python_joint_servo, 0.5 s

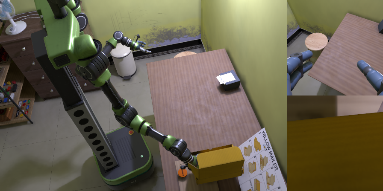R joints 57 11 73 -14 -37 -112, 434 -678 858, 56 -8 -82, 23 97 6, 124, tips 0 -71 146, 12 69 147, -12 70 147. L joints 24 -18 124 55 -80 54, 492 267 1027, 75 5 -66, 7 -100 1, 84, tips 0 51 146, 12 -50 147, -12 -50 147. Torso joints 743. Base. Camera 87 -1226 2339, 12 63 -77, 91 -37 -16
right.servo_j([0.988, 0.188, 1.269, -0.238, -0.640, -1.961])
right.gripper.move(0.124)
right.move_thumb(0.000, -0.071, 0.146)
right.move_index(0.012, 0.069, 0.147)
right.move_middle(-0.012, 0.070, 0.147)
left.servo_j([0.427, -0.311, 2.158, 0.966, -1.399, 0.950])
left.gripper.move(0.084)
left.move_thumb(0.000, 0.051, 0.146)
left.move_index(0.012, -0.050, 0.147)
left.move_middle(-0.012, -0.050, 0.147)
torso.move(0.743)
base.move(0.000, 0.000, 0.000)

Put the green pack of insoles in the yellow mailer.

right.servo_j([0.922, 0.062, 1.416, -0.203, -0.651, -2.010])
right.gripper.move(0.126)
right.move_thumb(0.000, -0.086, 0.139)
right.move_index(0.012, 0.083, 0.141)
right.move_middle(-0.012, 0.082, 0.142)
left.servo_j([0.429, -0.312, 2.159, 0.968, -1.400, 0.949])
